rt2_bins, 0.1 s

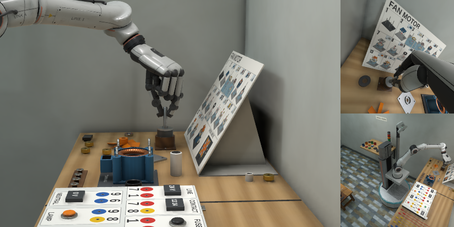R 603 468 107, 0 0 -100, 97 -26 0, 0, tips 21 53 177, 24 81 178, 9 63 91, -14 58 81, -31 59 73. Base. Camera 672 -1046 390, -4 98 -19, 100 4 0

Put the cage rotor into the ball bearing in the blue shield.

0 128 128 138 128 128 128 255 128 128 128 128 128 128 128 128 128 128 128 128 128 128 128 128 128 128
